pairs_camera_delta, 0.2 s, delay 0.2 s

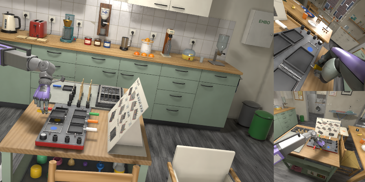R -479 103 1354, -12 93 34, 9 35 -93, 10, tips 15 34 122, 23 60 122, 7 60 123, -8 29 65, -16 31 56. Base. Camera 1580, 17 -92 -34

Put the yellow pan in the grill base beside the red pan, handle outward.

position x=-1 y=+12 z=+2 rotation rx=-0.4 ry=+0.0 rz=-0.3 grip=-10 thumb thumb_x=+3 thumb_y=+27 thumb_z=-12 index index_x=-2 index_y=-12 index_z=-4 middle middle_x=-1 middle_y=-14 middle_z=-6 ring ring_x=+0 ring_y=+0 ring_z=-1 little little_x=+0 little_y=+0 little_z=+1 | base forward=+0 left=+0 turn_left=+0.0
